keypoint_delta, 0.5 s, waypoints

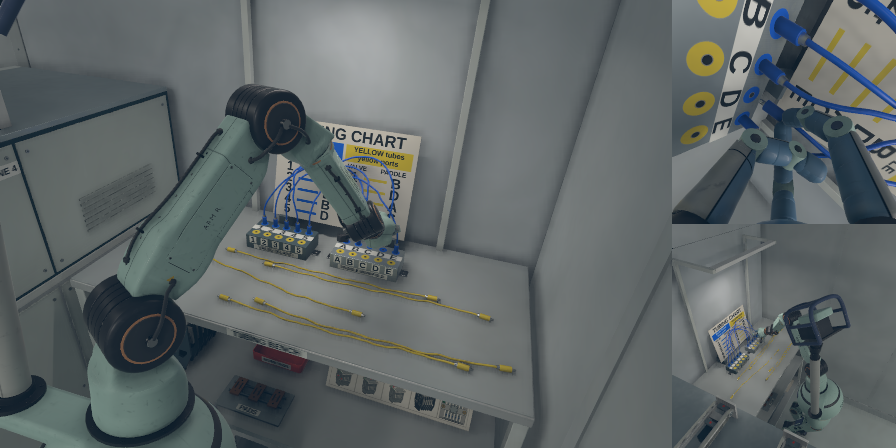R 158 616 1039, 32 58 75, 25 -82 52, 13, tips 0 28 101, 8 2 144, -7 3 144. Base. Camera 712, 2 49 87, 100 -4 0

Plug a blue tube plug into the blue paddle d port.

R499512497499505497502497502t500500500i481499489m519498489 B500500500
